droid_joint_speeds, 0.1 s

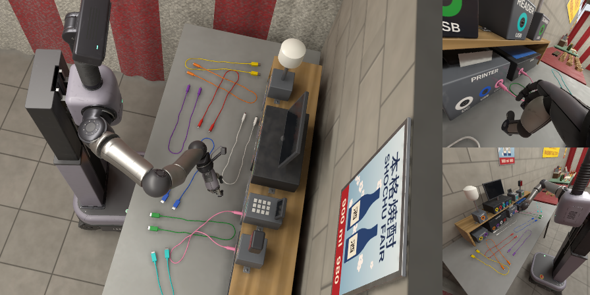R joints 104 45 45 111 46 82 -2, 514 -238 101, 50 2 -87, 4 -100 0, 15, tips 14 20 91, 14 59 91, 5 37 62, -8 33 56. Torso joints 797. Base. Camera 385 -857 1816, 7 42 -91, 100 0 7

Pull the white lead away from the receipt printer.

[-0.32, -0.27, -0.04, -0.32, -0.25, -0.24, 0.05, 0.81, 0.000, 0.000, 0.000, 0.000, 0.000, 0.000, 0.000, 0.000, 0.000, 0.000, 0.000, 0.000, 0.000, 0.000, 0.000, 0.00]
